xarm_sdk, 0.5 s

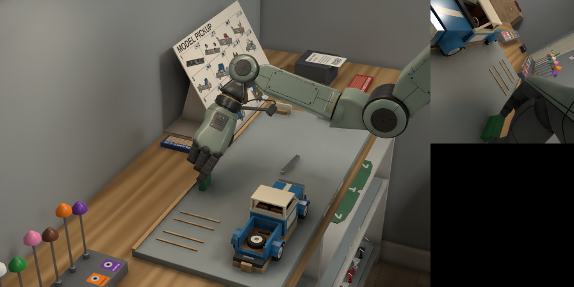R 655 263 58, 33 9 -94, -28 96 0, 24, tips 19 25 148, 20 85 150, 8 52 82, -13 49 73. Camera -189 1365 937, 51 -70 -50, -81 -59 -2
arm.set_servo_cartesian([654.6, 262.8, 58.2, -179.8, 20.1, -163.7])
arm.set_gripper_position(178)
arm.move_thumb(19.5, 24.9, 148.4)
arm.move_index(19.6, 84.5, 149.9)
arm.move_middle(7.8, 51.8, 82.1)
arm.move_ring(-13.4, 48.5, 72.9)

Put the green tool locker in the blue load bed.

arm.set_servo_cartesian([654.7, 262.9, 64.1, -179.8, 20.1, -163.7])
arm.set_gripper_position(69)
arm.move_thumb(20.3, 38.2, 145.8)
arm.move_index(20.9, 72.0, 147.1)
arm.move_middle(7.8, 53.1, 76.6)
arm.move_ring(-13.4, 50.1, 68.7)
